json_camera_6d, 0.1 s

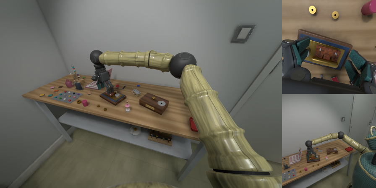R -262 -30 702, 0 82 57, -81 -33 48, 98. Head -2 35. Camera 468, 0 -82 -57
{"arm": {"position": [-0.262, -0.030, 0.702], "rotation": [-0.580, 0.462, -0.671, -0.814, -0.327, 0.479], "gripper": 0.098}, "head": [-0.030, 0.608]}

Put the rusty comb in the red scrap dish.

{"arm": {"position": [-0.263, -0.030, 0.705], "rotation": [-0.589, 0.463, -0.663, -0.808, -0.335, 0.484], "gripper": 0.098}, "head": [-0.029, 0.608]}
